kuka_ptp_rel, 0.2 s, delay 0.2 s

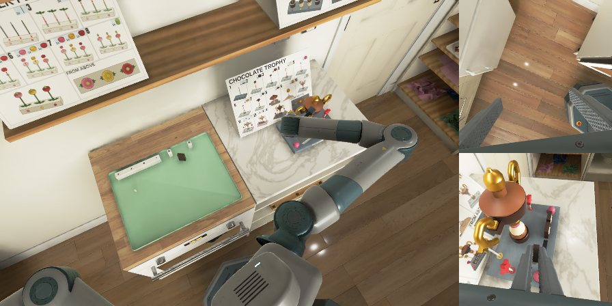R joints 82 118 -94 135 -127 100 -42, 191 -716 1001, -15 -59 -79, -88 44 -17, 11. L joints 99 -7 90 91 81 91 95, 560 554 1071, 0 0 -100, 0 -100 0, 128. Torso joints 733. Base. Camera 119 8 2063, 25 -38 -89, -85 -52 -2

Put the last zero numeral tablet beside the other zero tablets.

R: PTP_REL {A1 -0.65, A2 0.97, A3 -1.73, A4 -1.21, A5 -1.54, A6 -2.72, A7 -0.23}
R: GRIP(7.7)
L: PTP_REL {A1 -0.04, A2 0.06, A3 0.03, A4 -0.12, A5 0.02, A6 -0.01, A7 0.06}
